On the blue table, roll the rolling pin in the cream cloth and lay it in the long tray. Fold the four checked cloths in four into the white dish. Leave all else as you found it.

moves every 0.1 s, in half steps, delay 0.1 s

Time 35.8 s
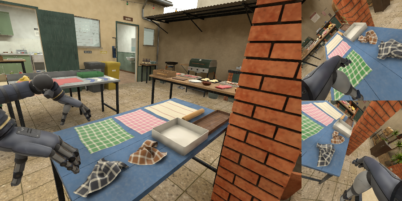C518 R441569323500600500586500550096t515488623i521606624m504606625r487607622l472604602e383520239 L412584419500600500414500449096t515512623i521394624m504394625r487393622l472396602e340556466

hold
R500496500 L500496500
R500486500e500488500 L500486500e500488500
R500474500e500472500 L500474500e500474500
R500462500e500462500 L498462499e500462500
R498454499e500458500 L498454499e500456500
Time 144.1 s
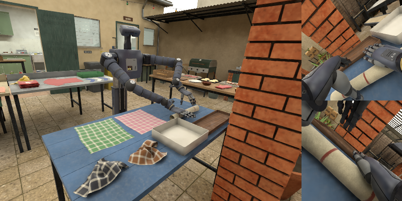C518 R574632528538589474573454450028t551605574i527644597m504654602r482645597l460623585e463569550 L584605557518597483433525570096t515510623i521398625m504396625r487395622l473400604e573528654

L502510496499500502500t500491501i500507501m500512500r500512500l500505502
L500516494t500493500i500504500m500505500r500505500l500504502
L501522492t500498500i500501500m499500500r500504500
L502526490t500492501i500505500m499500500
L502530490t500499500i500501500m500503500
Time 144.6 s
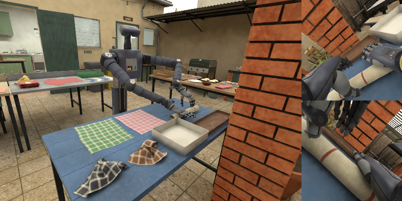C518 R574632528538589474573454450028t551605574i527644597m504654602r482645597l460623585e463569550 L584611555517597482433524570073t515495625i521410625m503406625r487408622l473407608e572531652

L501534492
L503534493499500502500
L500534494e495514485
L500530494
L502526496
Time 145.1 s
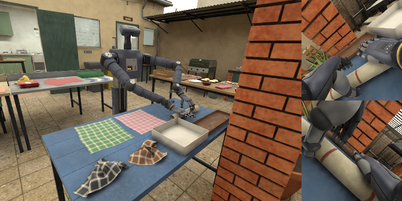C518 R574632528538589474573454450028t551605574i527644597m504654602r482645597l460623585e463569550 L584619554516597482433524570074t515498624i521410625m504409625r487409622l473407608e571536648

L501520498
L503512499
L501506498
hold
hold
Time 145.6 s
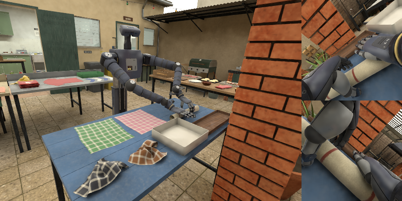C518 R574632528538589474573454450028t551605574i527644597m504654602r482645597l460623585e463569550 L584622553516597482433524570074t515498624i521410625m504409625r487409622l473407608e571538647

Lt500496500i500503500m500503500r500503500l500502501
Lt500487500i500512500m500512500r500512500l500511501
Lt500487500i500512500m500512500r500512500l500511501
Lt500488500i500512500m500512500r500512500l500511500
Lt500490500i500512500m500512500r500512500l500511500
Lt500491500i500510500m500511500r500511500l500510500
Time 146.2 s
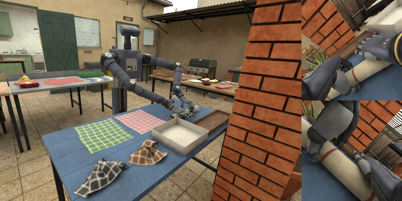C518 R574632528538589474573454450028t551605574i527644597m504654602r482645597l460623585e463569550 L584622554516597482433524570045t515484624i521424625m504423625r487423622l473421609e571538648

Lt500502500i500506500m500506500r500506500l500504500
Lt500496499i500504499m500502499r500502499l500505500
Lt500483497i500509498m500505498r500504499
Lt501472494i500514496m500507497r500505499
Lt502468492i499517495m500509497r501505499
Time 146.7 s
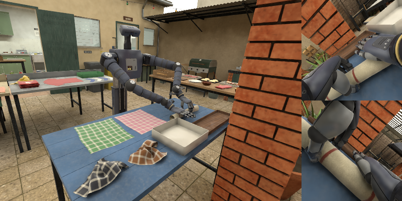C518 R574632528538589474573454450028t551605574i527644597m504654602r482645597l460623585e463569550 L584622553516597482433524570044t516486624i521428626m504428626r487427622l472431609e571538648

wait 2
Li500517496l500502500
Lt501468493i500518496m501510498
Lt501467492
Ll500502500
Li499519495m500511497l500503500
Lt502466492
hold
Rt500500501 Li500519495m501511497
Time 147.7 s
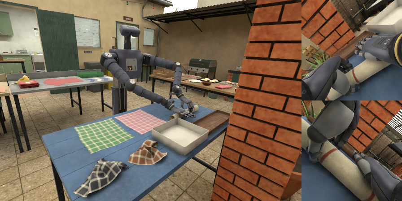C518 R574632528538589474573454450028t551605574i527644597m504654602r482645597l460623585e463569550 L584621554516597482433524571043t516486624i520429626m503428626r488428622l472433610e571538648

hold
hold
hold
Rt500499500
Rt501499500
hold
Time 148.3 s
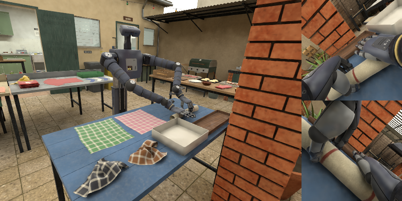C518 R574632528538589474573454450029t551605575i527644597m504654602r482645597l460623585e463569550 L584621554516597482433524570043t516486624i521429626m504428626r488428622l472433610e571538648

hold
Rt500501499
Rt499501499
Rt500500499
hold
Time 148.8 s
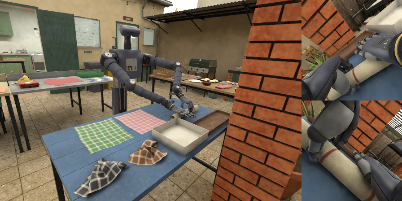C518 R574632528538589474573454450028t551605574i527644597m504654602r482645597l460623585e463569550 L584621554516597482433524570043t516486625i521429626m504428626r488428622l472433610e571538648

R500500500500500500500t500500501
R498496499t499501500
R496488498t499500500
R489478500t502499500
R477478499t505499500
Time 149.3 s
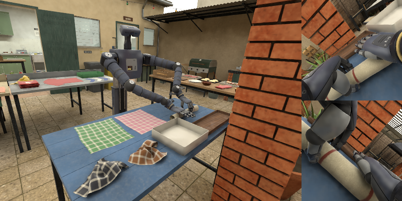C518 R572629529538589474573454450028t552605574i527644597m504654602r482645597l460623585e461569546 L584621554516597482433524570043t516486625i521429626m504429626r488429622l472433610e571538648

R460484503t504499500 L500504500
R443490506t503499500
R431494508
R430494507e441504455
R433494504501500503500
